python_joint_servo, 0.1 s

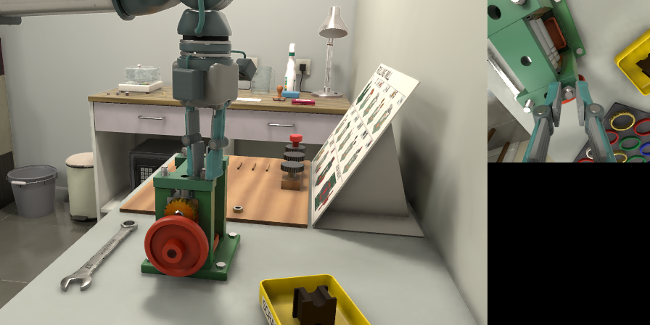R joints 0 94 148 148 0 -94 -68, 805 -3 162, 0 0 -100, 92 -38 0, 16. Torso joints 653. Base. Camera 931 -569 336, -13 95 -28, 99 14 3
arm.servo_j([0.005, 1.634, 0.148, 0.148, 0.002, -1.637, -1.185])
arm.gripper.move(0.016)
torso.move(0.653)
base.move(0.000, 0.000, 0.000)

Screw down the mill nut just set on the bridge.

arm.servo_j([0.005, 1.634, 0.148, 0.148, 0.004, -1.635, -0.627])
arm.gripper.move(0.000)
